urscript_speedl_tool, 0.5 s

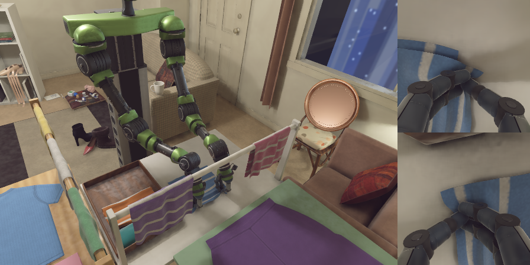R 30 986 755, -1 100 2, -52 -2 85, 0, tips 0 -3 144, 12 2 145, -12 1 146. L 167 986 852, -1 100 1, 61 2 -79, 0, tips 0 5 145, 12 -1 145, -12 -8 147. Base. Camera 1004, 3 59 80, 100 -5 0

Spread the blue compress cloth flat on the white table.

speedl(in_tool([0.003, 0.026, -0.060, 0.17, -0.01, 0.00]), a=5) # right
rq_move(255) # right
set_thumb([0.000, 0.000, 0.000]) # right
set_index([0.000, 0.000, 0.000]) # right
set_middle([0.000, 0.000, 0.000]) # right
speedl(in_tool([0.002, -0.035, -0.059, -0.16, 0.00, 0.00]), a=5) # left
rq_move(255) # left
set_thumb([0.000, 0.000, 0.000]) # left
set_index([0.000, 0.000, 0.000]) # left
set_middle([0.000, 0.000, 0.000]) # left
set_base([0.000, 0.000, 0.000])
